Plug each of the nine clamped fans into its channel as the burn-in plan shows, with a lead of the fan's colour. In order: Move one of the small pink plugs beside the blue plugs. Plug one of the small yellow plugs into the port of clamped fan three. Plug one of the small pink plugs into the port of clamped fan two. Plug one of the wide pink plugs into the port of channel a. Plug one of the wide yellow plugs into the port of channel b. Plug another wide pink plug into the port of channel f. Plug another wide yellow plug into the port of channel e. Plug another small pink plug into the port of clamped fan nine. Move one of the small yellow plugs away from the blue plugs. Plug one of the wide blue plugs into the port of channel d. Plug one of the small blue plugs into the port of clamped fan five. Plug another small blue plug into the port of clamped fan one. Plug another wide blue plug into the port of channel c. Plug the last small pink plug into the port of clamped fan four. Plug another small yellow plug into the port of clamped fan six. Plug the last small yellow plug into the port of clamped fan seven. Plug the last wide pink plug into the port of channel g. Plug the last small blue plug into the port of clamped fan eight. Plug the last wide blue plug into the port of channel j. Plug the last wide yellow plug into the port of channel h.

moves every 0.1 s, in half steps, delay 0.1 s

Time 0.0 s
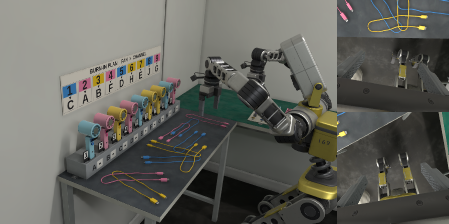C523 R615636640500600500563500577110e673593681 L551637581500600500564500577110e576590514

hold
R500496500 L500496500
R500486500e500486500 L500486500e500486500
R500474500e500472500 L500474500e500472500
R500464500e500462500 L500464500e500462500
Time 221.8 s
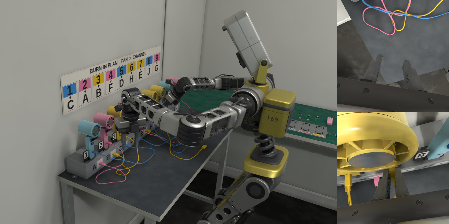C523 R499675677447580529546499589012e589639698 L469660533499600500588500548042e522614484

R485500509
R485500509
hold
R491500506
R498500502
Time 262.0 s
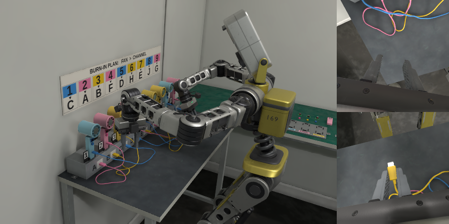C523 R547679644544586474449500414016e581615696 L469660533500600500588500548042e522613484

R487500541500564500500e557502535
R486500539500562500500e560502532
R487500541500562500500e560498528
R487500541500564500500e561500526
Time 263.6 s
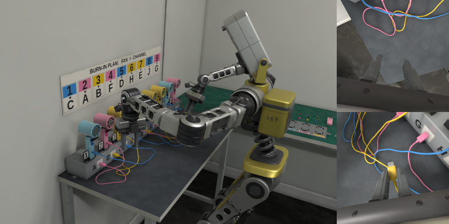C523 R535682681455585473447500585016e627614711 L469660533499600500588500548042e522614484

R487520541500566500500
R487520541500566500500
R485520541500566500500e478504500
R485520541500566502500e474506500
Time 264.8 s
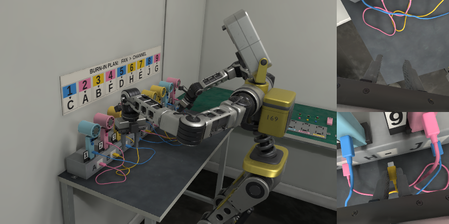C523 R522693703453585525546500589016e611619710 L469660533500600500588500548042e522613484

hold
hold
R494500501
R486500502500498502500
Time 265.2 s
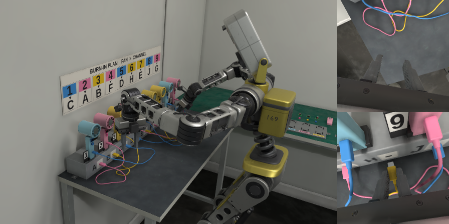C523 R521694704453585525546500589016e611619710 L469660533499600500588500548042e522613484

R487502504
R489502506
R491502506
R491504506
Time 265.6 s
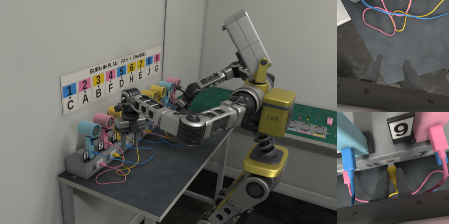C523 R518694705452584524545500589016e608619709 L469660533499600500588500548042e522613484

R489502506
R487500506e485494496
R485500509
R483500509
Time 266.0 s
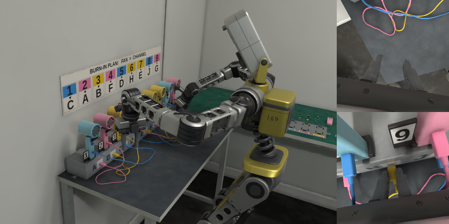C523 R517694706453585524546500589016e607619709 L469660533499600500588500548042e522614484

R480500512
R480500512
R483500509
R485500509
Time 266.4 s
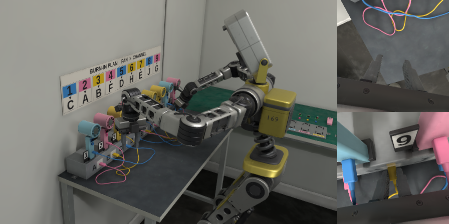C523 R516694706454585524546500589016e605619708 L469660532499600501588500548042e522614484

R491500506
R496500503
R498500500
R500500500
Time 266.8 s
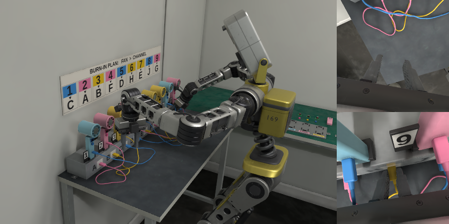C523 R516694706453585524545500589016e606619709 L469660533499600500588500548042e522614484

R502500500
hold
hold
R502500500500500500513
hold
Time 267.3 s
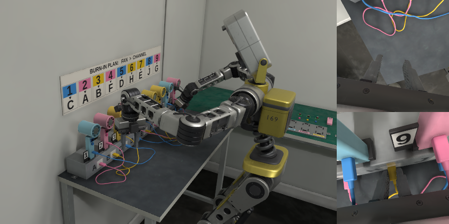C523 R516694706452584524545500589018e606619709 L469660533500600500588500548042e522614484

R500500500
hold
R504494497
R511482492
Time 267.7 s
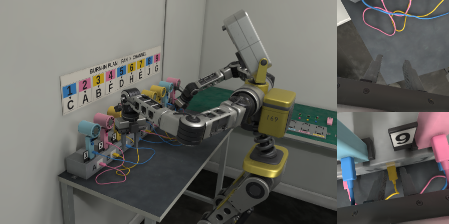C523 R516694706452584524545500589029e607619709 L469660533500600500588500548042e522614484

R522464488500500498500
R538448485497500496500
R552434483497500492513
R568426484494500489500e562460508
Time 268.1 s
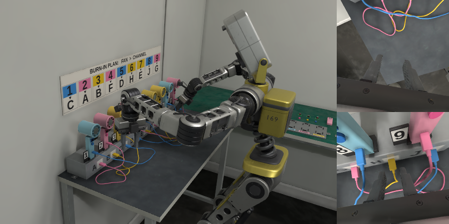C523 R524683703454586523545500589040e615614710 L469660533500600500588500548042e522614484

R578422483491500485500
R584422482491500481500
R584424482491500481500
R582424482491500481500
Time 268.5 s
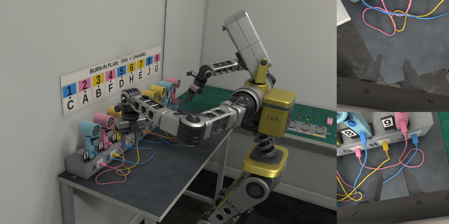C523 R540667699463591518545500589042e626608711 L469660533500600500588500548042e522614484

R578428483491500483500
R568438484493500485500
R553452489496500487500
R535466492496500490500
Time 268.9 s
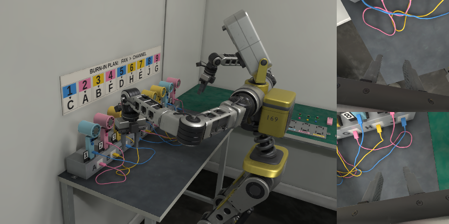C523 R557652695474596513545500589042e639606710 L469660533500600500588500548042e522614484

R520480497497500494500
R508492499
hold
hold
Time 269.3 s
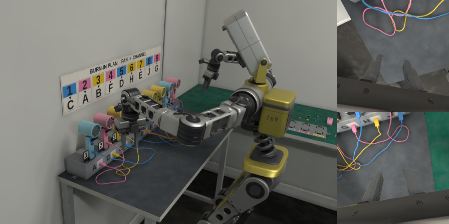C523 R560649695477597512545500589042e641606709 L469660533500600500588500548042e522614484

hold
hold
hold
hold
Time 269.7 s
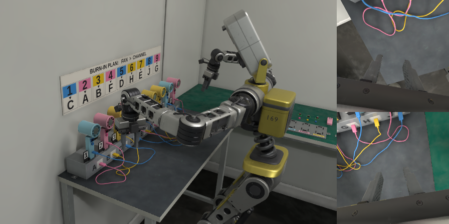C523 R560649695477597512545500589042e640606709 L469660533499600500588500548042e522614484

hold
hold
hold
hold
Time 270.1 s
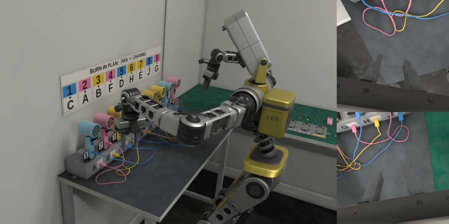C523 R560649695477597512545500589042e640606709 L469660533499600500588500548042e522614484

done
